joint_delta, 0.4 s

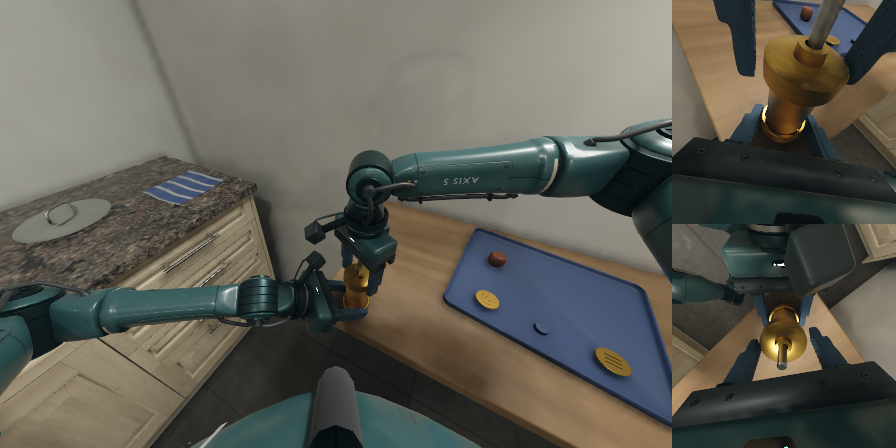R joints 103 24 -101 108 -80 81 139, 395 -46 100, -1 1 -100, 84 55 0, 68. L joints 59 41 -90 120 -144 27 27, 391 -40 19, 31 -81 -50, -93 -36 0, 57. Torso joints 415. Base. Camera 115 0 454, 78 0 -63, 0 -100 0

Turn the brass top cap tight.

R476503526501481521075500 L500500500500501498501490 B500500500
